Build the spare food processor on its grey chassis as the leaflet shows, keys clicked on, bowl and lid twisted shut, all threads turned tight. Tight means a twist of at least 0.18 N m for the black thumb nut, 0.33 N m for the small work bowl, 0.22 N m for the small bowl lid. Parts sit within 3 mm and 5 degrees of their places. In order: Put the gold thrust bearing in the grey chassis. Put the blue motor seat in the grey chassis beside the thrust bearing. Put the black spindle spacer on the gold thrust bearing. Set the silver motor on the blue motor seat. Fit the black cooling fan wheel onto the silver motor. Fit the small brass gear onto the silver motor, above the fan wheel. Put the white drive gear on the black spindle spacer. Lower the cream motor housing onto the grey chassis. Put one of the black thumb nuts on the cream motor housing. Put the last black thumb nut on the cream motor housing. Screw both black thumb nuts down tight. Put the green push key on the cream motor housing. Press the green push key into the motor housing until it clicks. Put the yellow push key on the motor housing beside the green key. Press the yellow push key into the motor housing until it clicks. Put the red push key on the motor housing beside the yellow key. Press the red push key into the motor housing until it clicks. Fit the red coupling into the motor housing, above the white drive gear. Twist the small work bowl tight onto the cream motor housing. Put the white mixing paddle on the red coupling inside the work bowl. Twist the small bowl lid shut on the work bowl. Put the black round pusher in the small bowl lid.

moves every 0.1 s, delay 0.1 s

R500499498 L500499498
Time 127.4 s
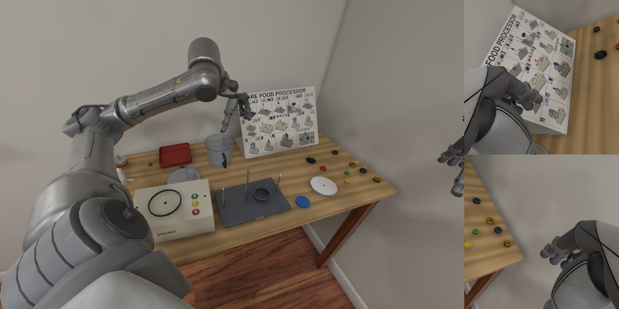C539 R625571317500600500565500576104t509490633i525612635m507613635r489613631e643547221 L506574381500600500436500424104t509510633i525388635m506387635r489387631e409561349 E540538

R500497498 L500497498
R500492499e500494501 L500492498e503495502
R500486499e500487501 L500486499e502488501
R500480498e500481501 L500480499e502481501
R500475498e500478501 L499475498e502477501
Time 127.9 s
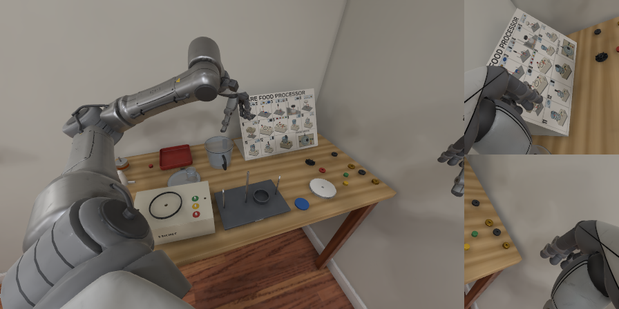C539 R625571317500600500565500576104t509490633i525612635m507613635r489613631e643547221 L506574381500600500436500424104t509510633i525388635m506387635r489387631e409561349 E540538

R500471498e499475502 L499470498e503475502
R500473498e499477502 L500473498e504478502
R500476498e499479502 L500476498e504480502
R500478499e500480502 L500477499e503480502
R500477499e500479501 L500476499e502479502
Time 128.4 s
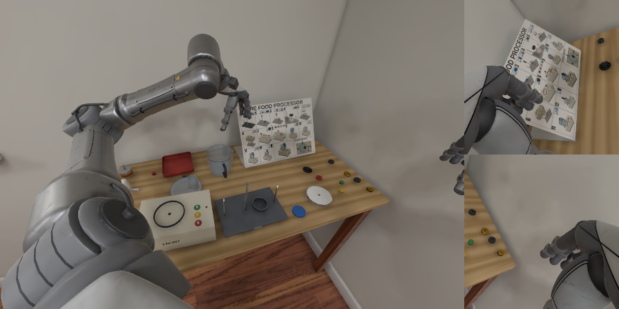C539 R625569317500600500565500576104t509490633i525612635m507613635r489613631e643546222 L506572381500600500436500424104t509510633i525388635m506387635r489387631e410560349 E540538

R500479498e500481501 L500479498e502481501
R500479498e500481501 L500479498e502481501
R500479498e500480501 L500478498e502480501
R500478498e500479501 L500476498e503479502
R500477498e500479501 L500477498e503480502
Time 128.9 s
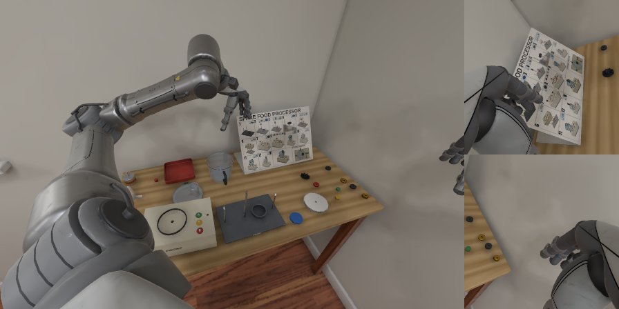C539 R625570317500600500565500576104t509490633i525612635m507613635r489613631e643546221 L506572381500600500436500424104t509510633i525388635m506387635r489387631e410560349 E540538

R500479498e500480501 L500480498e502481501
R500485498e500484501 L500485498e501484500
R500492499e500490500 L499491498
R500497499e500499500
L500498499
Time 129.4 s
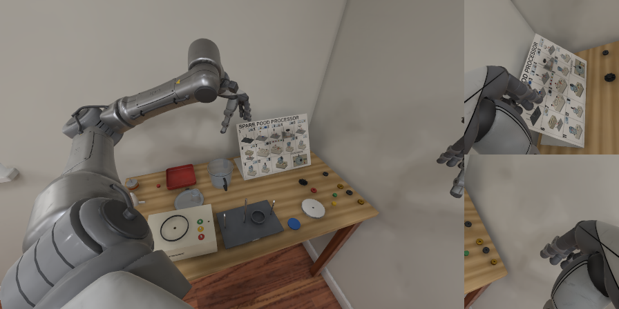C539 R625571317500600500565500576104t509490633i525612635m507613635r489613631e643547221 L506574381500600500436500424104t509510633i525388635m506387635r489387631e409561349 E540538

hold
hold
hold
hold
R496500499501500503500
R490502500503501507500e500503500
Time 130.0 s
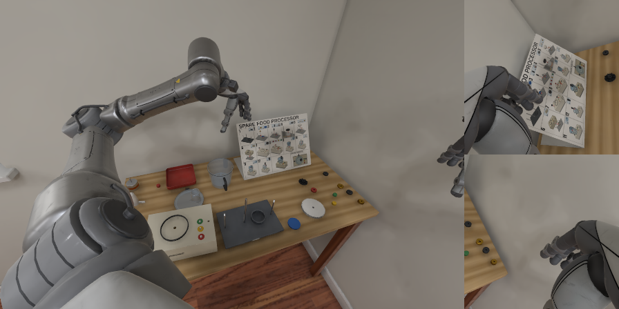C539 R624571317498600500565501576104t509490633i525612635m507613635r489613631e643548221 L506574381500600500436500424104t509510633i525388635m506387635r489387631e409561349 E540538

R483505500505501512500e501503497
R476506500506502517500e502505494
R469505500507504523500e502508494
R462503500508506530500e503512492
R457498499507508536500e504514489
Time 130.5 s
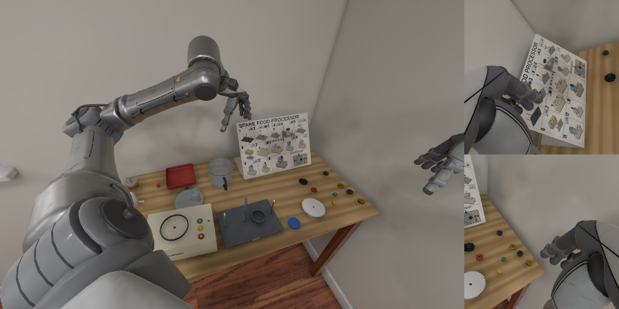C539 R608574319464592513566516573104t509490633i525612635m506613635r489613631e644550218 L506573381500600500436500424104t509510633i525388635m506387635r489387631e409561349 E540538

R454491497506511543500e503514488
R454485496504514549500e503517486
R459475496500517554500e503517485
R467466496496519560500e503517482
R478459497492522565500e502519482
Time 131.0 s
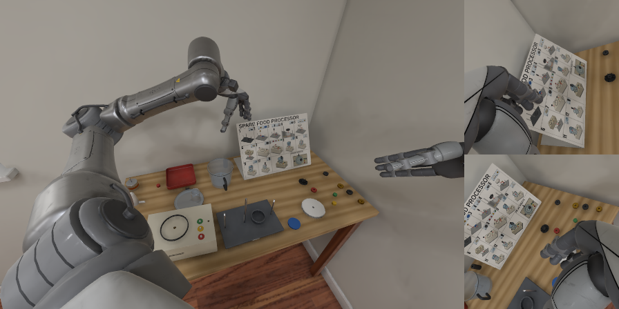C539 R583561319411530535546568557104t509490633i525612635m506613635r489613631e646557210 L506573381500600500436500424104t509510633i525388635m506387635r489387631e409561349 E540538

R495456500486524569500e502521479 L500499498
R513457503481525573500e501519480
R532463508478526576500e500521479
R550474511475527579500e499521480
R567489513474528581500e499519478
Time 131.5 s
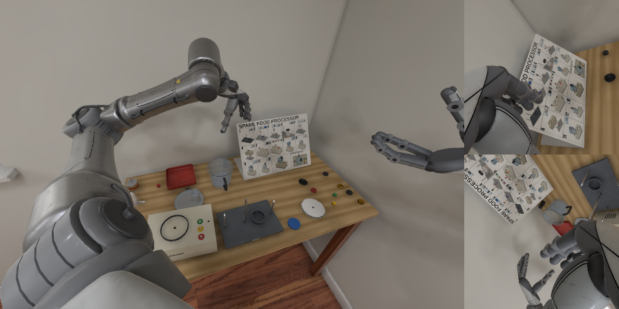C539 R595538325462452579448582525104t509490633i525612635m506613635r489613631e646566198 L506574381500600500436500424104t509510633i525388635m506387635r489387631e409561349 E540538

R578507512474529580500e499516479
R582527507475530579500
R579547499476531576500
R572564490476532573500
R560576481477533569500
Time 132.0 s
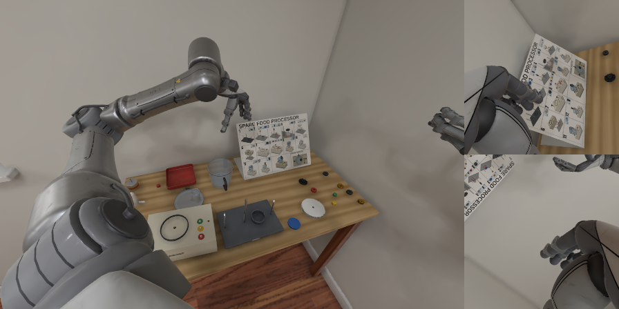C539 R640558328552513584418481554104t509490633i525612635m506613635r489613631e646571187 L506574381500600500436500424104t509510633i525388635m506387635r489387631e409561349 E540538

R546581473478534563500
R533582465479533556500
R521578460480533549500
R511570458480531542500
R504560458481529535500
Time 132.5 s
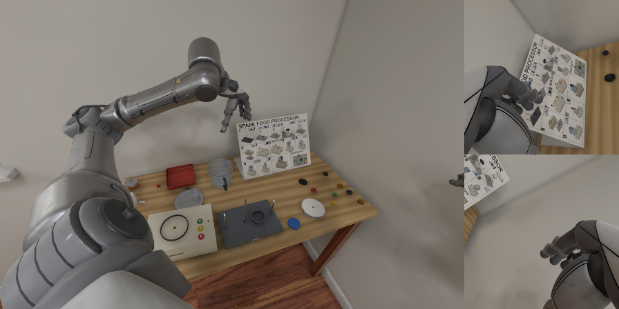C539 R656603308535587534500463593104t509490633i525612635m506613635r489613631e644575179 L506574381500600500436500424104t509510633i525388635m506387635r489387631e409561349 E540538

R499550460483526529500
R496541463485522523500
R495531469488518517500
R494522476490514512500
R495514483493509508500
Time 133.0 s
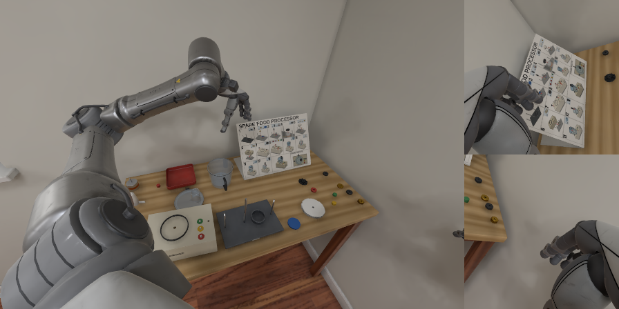C539 R653624290504600504545495589104t509490633i525612635m506613635r489613631e643576176 L506574381500600500436500424104t509510633i525388635m506387635r489387631e409561349 E540538

R497507491496504504500
hold
hold
R500499499500500500500
hold
R500499498
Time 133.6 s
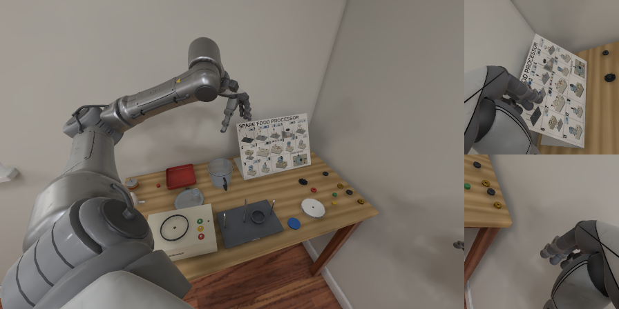C539 R653626288500600500548500588104t509490633i525612635m506613635r489613631e643576175 L506574381500600500436500424104t509510633i525388635m506387635r489387631e409561349 E540538

R499498498
R499498498
hold
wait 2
Li499500500m500504500
Li497500500m499525496r499517501
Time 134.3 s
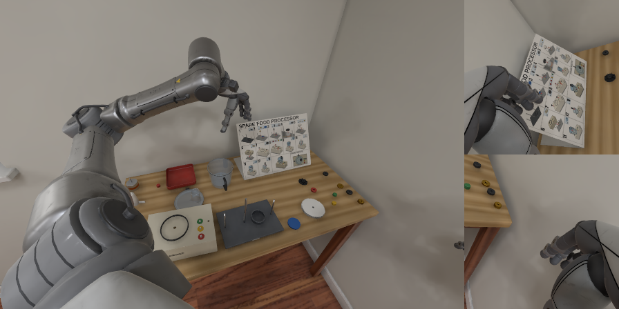C539 R653626287500600500548500588104t509490633i525612635m506613635r489613631e643576175 L506574381500600500436500424104t509510633i525388635m506388635r489387631e409561349 E540538

Li494500500m499554477r499546491
Li493500500m500556458r500566460
Lm501534454r501548443
Lm501512472r502520453
Lm501503490
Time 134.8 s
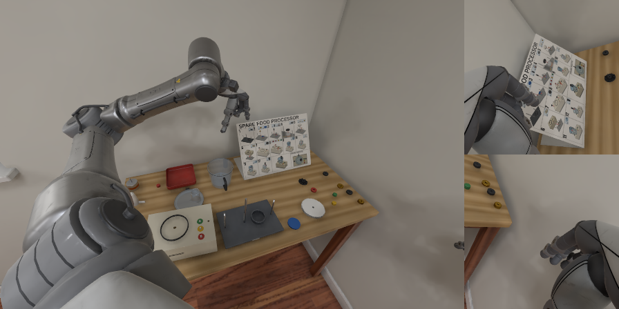C539 R653626287500600500548500588104t509490633i525612635m506613635r489613631e643576175 L506574381500600500436500424074t509510633i517389635m506451586r489457578e409561349 E540538

Lm500502494r500500494
Lr500500498
R494496504 Lm500500497
R486492510
R479489516
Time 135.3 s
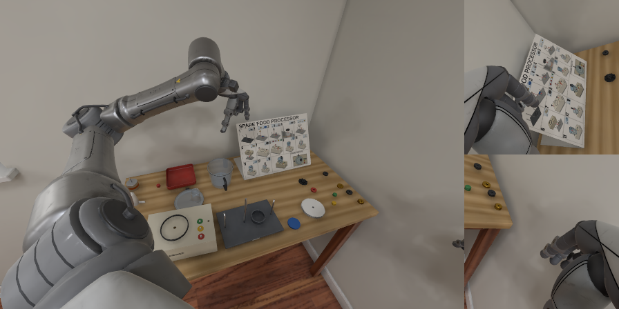C539 R650625290500600500548500588104t509490633i525612635m506613635r489613631e643576178 L506574382500600500436500424073t509510633i517389635m507453580r489456571e409561349 E540538

R473486521e503500527
R471484523e502501533
R472484523e501502533
R476487519
R482490514
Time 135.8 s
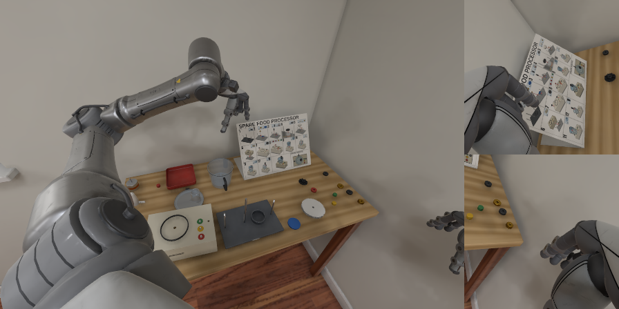C539 R636617301500600500548500588104t509490633i525612635m506613635r489613631e645577192 L506574381500600500436500424073t509510633i517389635m507453581r489456571e409561349 E540538

R490494507
R496497501
hold
hold
hold
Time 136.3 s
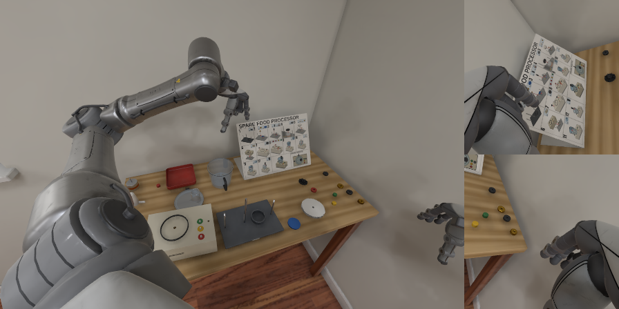C539 R633616304500600500548500588104t509490633i525612635m506613635r489613631e644577195 L506574381500600500436500424073t509510633i517389635m507453581r489456571e409561349 E540538

B505498504
R500499499 B514494511
B525488519
B535484526
B542481532
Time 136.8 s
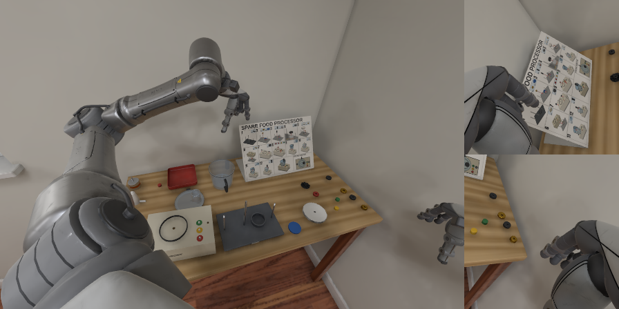C538 R635616304501600500548500588104t509490633i525612635m506613635r489613631e646577196 L507574382500600500435500424073t509510633i517389635m507453581r489456571e411562350 E540538

B547480536
B548479536
B545481534
B539483530
B530487523
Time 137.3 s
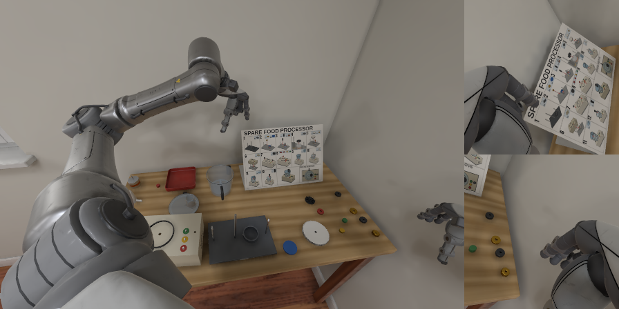C539 R633616303500600500548500588104t509490633i525612635m506613635r489613631e643577194 L505574381500600500436500423073t509510633i517389635m507453581r489456571e408561348 E540538

B520491515
R497498497500500500500 B508496507
hold
hold
hold
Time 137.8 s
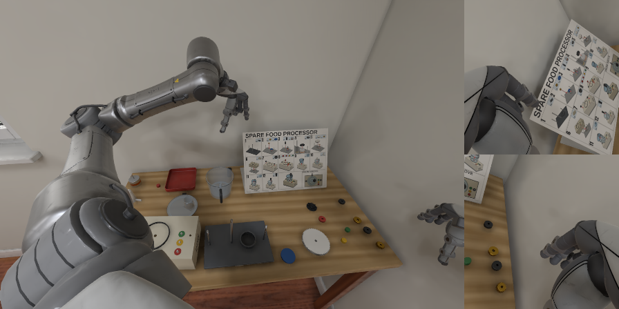C539 R633616303500600500548500588104t509490633i525612635m506613635r489613631e645577195 L505573381500600500436500424073t509510633i517389635m507453581r489456571e409561349 E540538

hold
R503501501
hold
hold
hold
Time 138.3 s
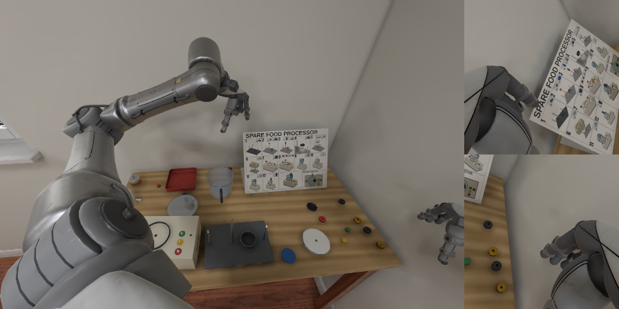C539 R633616303500600500548500588104t509490633i525612635m506613635r489613631e644577195 L506574381500600500436500424073t509510633i517389635m507453581r489456571e409561349 E540538

hold
E498501
E481506
E452516
E418527
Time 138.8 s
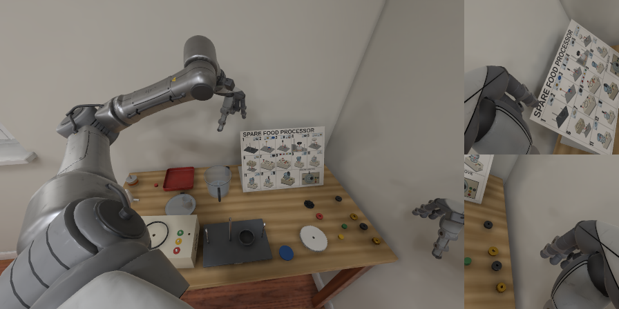C540 R628615313500600500542500591104t509490633i525612635m506613635r489613631e646576205 L495573382500600500441500419073t509510633i517389635m507453581r489456571e401561342 E536540

E392536
E383540
E393536
E421527
hold
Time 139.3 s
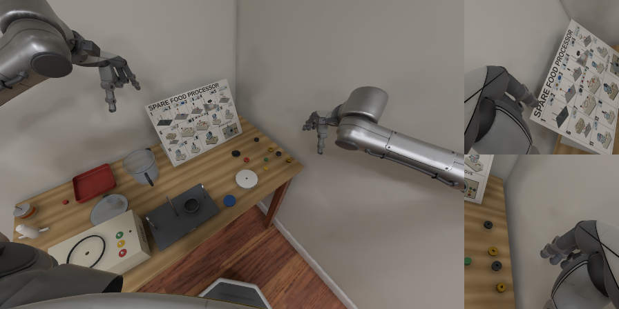C551 R562611368500600500488500599104t509490633i525612635m506613635r489613631e634572286 L413568357500600500492500400073t509510633i517389635m507453581r489456571e354556275 E504550

hold
hold
hold
hold
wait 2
L511506503500500499500t501495501i500503501
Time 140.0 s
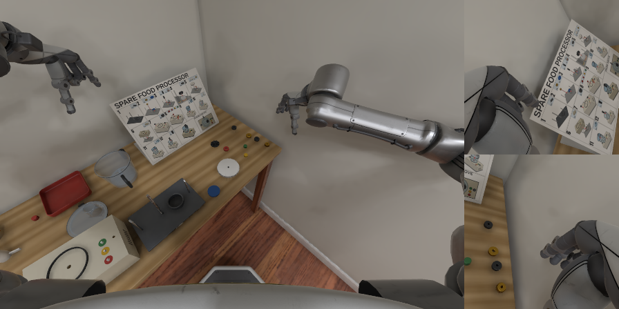C552 R552610373500600500481500598104t509490633i525612635m506613635r489613631e630571296 L404568351500600500499500400073t509510633i517389635m507453581r489456571e351555265 E500552

L523514509500499498500t501492501i499507501
L533520514501498497500t502489500i500510500
L538524517501498496500t502490500i500510500
L541525517501498496500t502490499i500509498
L541525516501498496500t502491496i500509495
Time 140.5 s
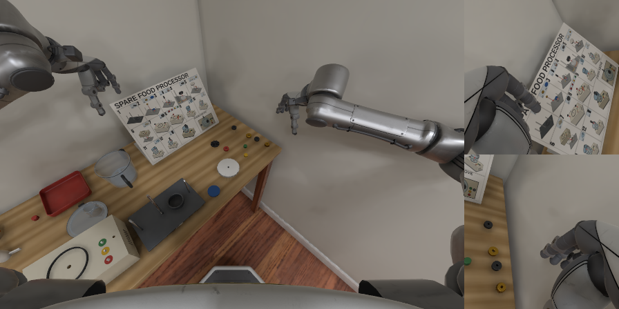C552 R552610373500600500481500598104t509490633i525612635m506613635r489613631e630571296 L419578358505600500502500400053t511497634i517402636m507453581r489456571e358566279 E500552

L540525516502498496500t502490493i499510492
L540525516502498496500t503490490i500510490
L540526516501498496500t502490492i500509493
L540526517501499496500t501493498i500501500
L540526517502498496500t500491500i501509499m500500497r500500498
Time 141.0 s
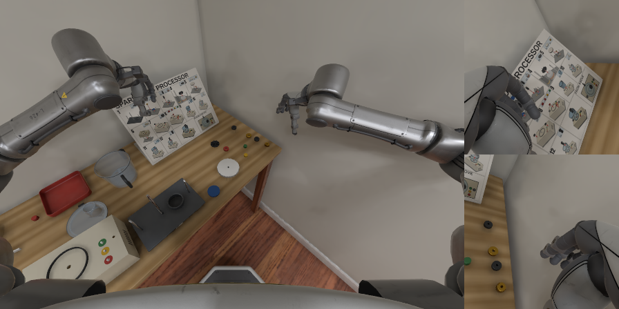C552 R552610373500600500481500598104t509490633i525612635m506613635r489613631e630571296 L441592368512599501505501400028t515480623i516418624m507453581r489456571e372580294 E500552

L540526517502498496500t499503501i500502499m500500499r500501500
L540526517501498496500t500503498r500500501
L540526517501498495500t500502498i500499499m500500502r500500501
L540526517502498495500t500498499m500500501
L539526517502498496500t500499500
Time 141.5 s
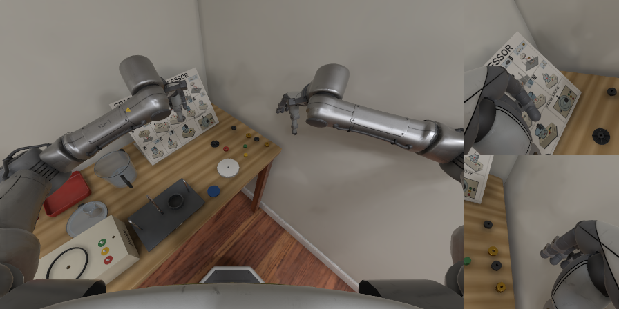C552 R552610372500600500481500598104t509490633i525612635m506613635r489613631e630571296 L464606377520598503509501400027t515480622i517421624m507453580r489457571e390593303 E500552

L539527517501498496500t501491498i502510497m500500498r500500498
L539527517501498496500t500499499i500501500m500499500r499500500
L538526517502497495500t500499500i499498501m500500501r500500501
L538526517502497495500i499495502m500500501r500500501e535513508
L538527517502498496500e535511508
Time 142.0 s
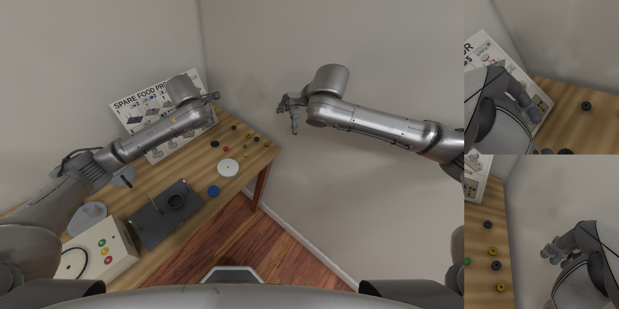C552 R552610372500600500481500598104t509490633i525612635m506613635r489613631e630571295 L485621387527596505513501401022t515476622i517423623m507453580r489457571e409601308 E500552

L538527518502498496500e537511507
L538526518501497495500e539510505
L538526517501497495500e540508504
L537528516502498495500e540507503
L535530516502498496500e539506501
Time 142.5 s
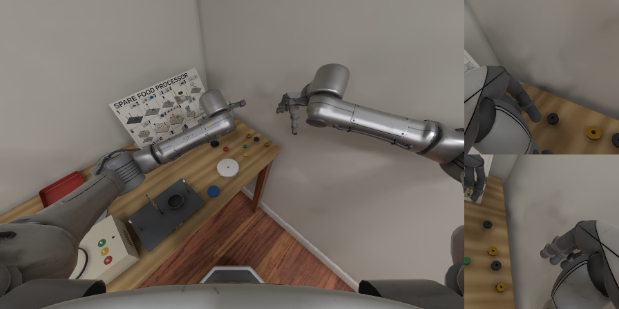C552 R552610372500600500481500598104t509490633i525612635m506613635r489613631e630571295 L508635397533594507517501401023t515476622i517422624m507453580r489457571e429606311 E500552

L531531515502497496500e539505500
L527533513502498496500
L518532509
L508527505
L501517501501498499500
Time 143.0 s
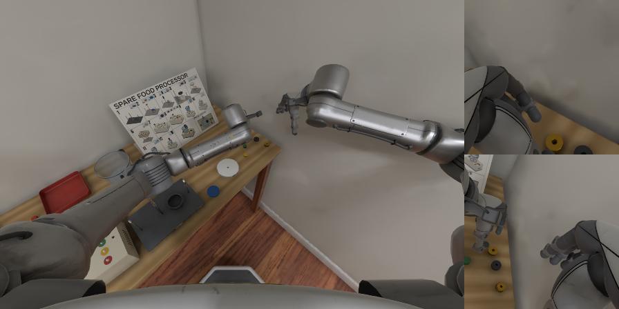C552 R552610372500600500481500598104t509490633i525612635m506613635r489613631e629571295 L523652404538592509519502402023t515476622i517422624m507453580r489457571e446608310 E500552

hold
hold
hold
hold
hold
L498498499
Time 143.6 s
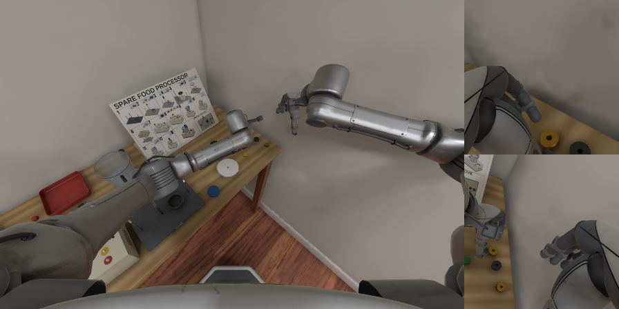C552 R552610372500600500481500598104t509490633i525612635m506613635r489613631e629571295 L523656404538592510520502402023t515476622i517422624m507453580r489457571e446609309 E500552

L497498499
hold
hold
hold
L500507505
L501516511
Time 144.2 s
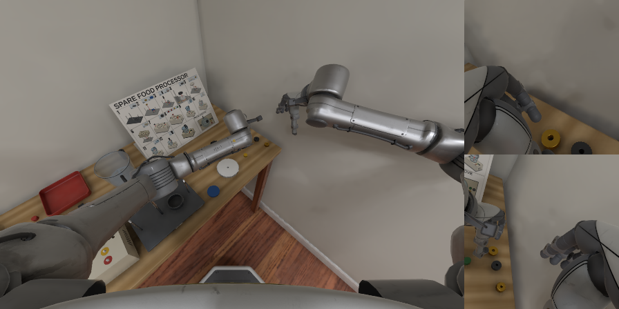C552 R552610372500600500481500598104t509490633i525612635m506613635r489613631e629571295 L523656404538592510520502402023t515476622i517422624m507453580r489457571e447609309 E500552

L503520513
L502521513
L501518509
L499515503
L498513499
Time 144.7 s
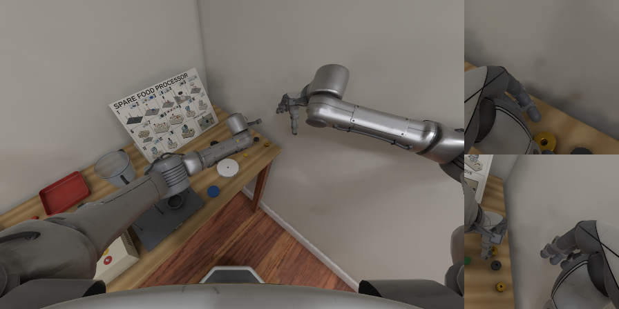C552 R552610372500600500481500598104t509490633i525612635m506613635r489613631e629571295 L524667411538592509520502402023t515476622i517422624m507453580r489457571e457606310 E500552

L498511498
L498506498
L499503498500500500500
Lt500501501
hold
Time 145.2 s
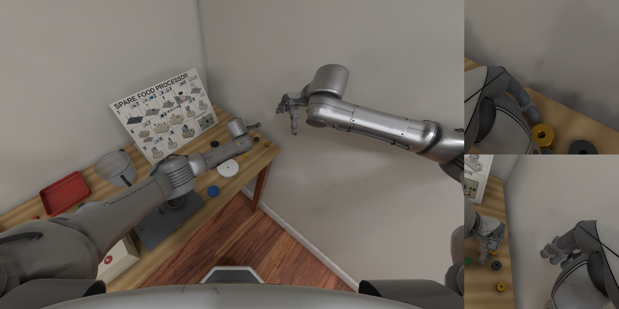C552 R552610373500600500481500598104t509490633i525612635m506613635r489613631e629571296 L524670411539592510520502402022t515476621i517422624m507453580r489457571e460606310 E500552

L499502499t500499501i500502500
L499499499t501496501i501505500
L499496498
Lt501495500i501505500
Lt501495500i500505500
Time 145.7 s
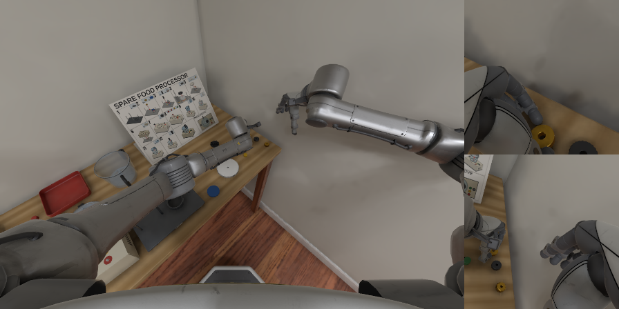C552 R552610372500600500481500598104t509490633i525612635m506613635r489613631e629571295 L524670411538592510520502402016t516472622i518427624m507453580r489457571e459607309 E500552

L499497498t501495500i500505500
Lt499500500i500501500
Lt500498499i501503498m500500499r500500499
Lt500497499i501505498m500500496r500500497
Lt500496499i500504498r500500497
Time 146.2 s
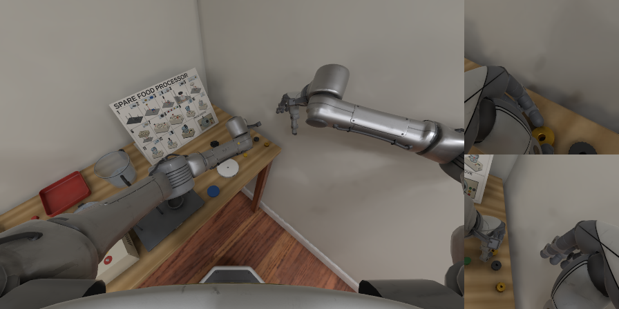C552 R552610372500600500481500598104t509490633i525612635m506613635r489613631e629571296 L524669411538592510520502402012t516470622i518431623m507453579r489457570e459607309 E500552

Lt500495499i500504499m500500497r500500497
Lt500495499m500500497r500500497
Lt500495499m500500497r500500497
Lt500497499i500501500m500500497r500499497
Lt500497499
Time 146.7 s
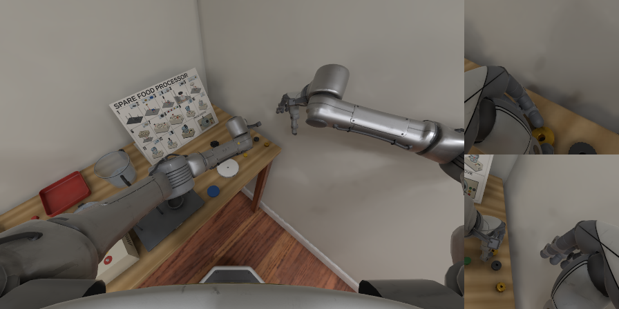C552 R552610372500600500481500598104t509490633i525612635m506613635r489613631e629571296 L524669411538592510520502402011t516470622i518431623m507453573r489456565e459607309 E500552

Lt500497499i500502500
Lt500496499
Lt500496499i500503499r500499499
Lt500495499m500499499
Lt500495499m500499498r500499499
Lt500495499
Lt500495499i501504499
Lt500494498m500500499r500500499
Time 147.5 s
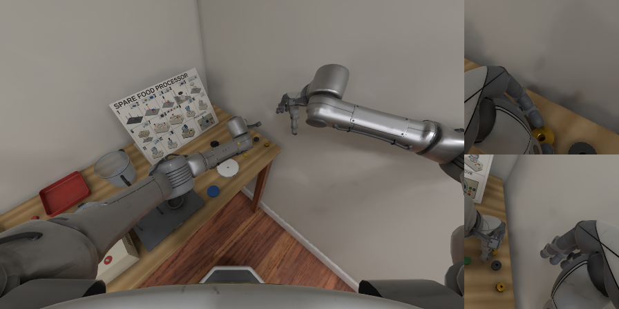C552 R552610372500600500481500598104t509490633i525612635m506613635r489613631e629571296 L524669411538592510520502402012t516469622i518431623m507452571r489454563e459607309 E500552

hold
Lt500494499m500500498r500499498
Lt500494499r500499498
Lt500496499i500503499
Lt500499500i500501500m500500501r500501501
Lt500501500i500499500
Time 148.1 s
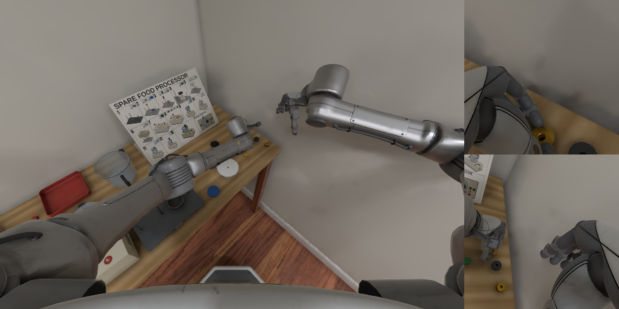C552 R552610372500600500481500598104t509490633i525612635m506613635r489613631e629571296 L524669411538592510520502402011t516469622i518431623m507452569r489454561e459607309 E500552

hold
Lt500502500
Lt500502500i500498500
Lt499504500i499496500
Lt499504500i499495500
Li499496500m500501504r500501504
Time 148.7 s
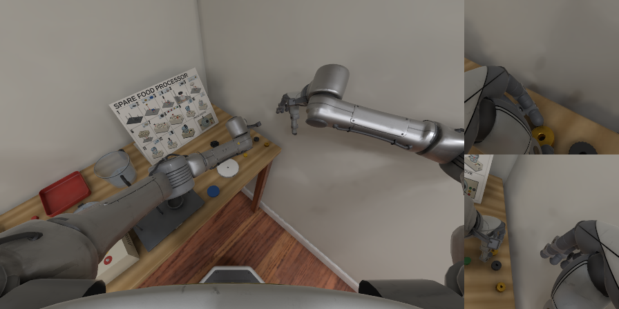C552 R552610372500600500481500598104t509490633i525612635m506613635r489613631e629571295 L524669411538592510520502402017t516473622i518427623m507452570r489454562e459607309 E500552

Lm500500506r500501506
Lm500501508r500501506
Lm500500506r500501505
hold
L499499498500496500500m500500502
